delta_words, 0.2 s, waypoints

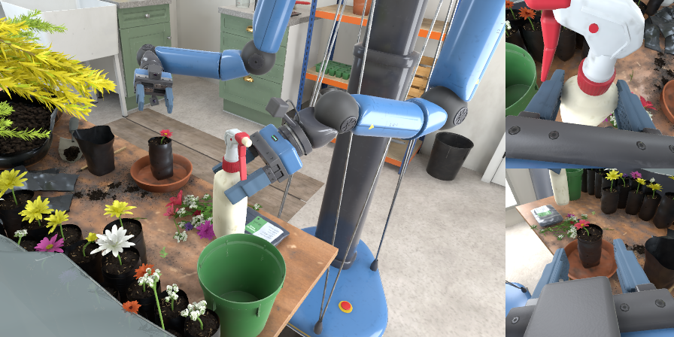R -219 370 845, 27 24 -93, -93 -17 -32, 60. L -18 355 505, -81 51 -31, -36 0 93, 63. Camera 518, 4 54 84, 100 -7 0

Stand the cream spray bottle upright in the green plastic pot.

R right 0 tipaway 0 L up 48 near 1 cw 1 close 4
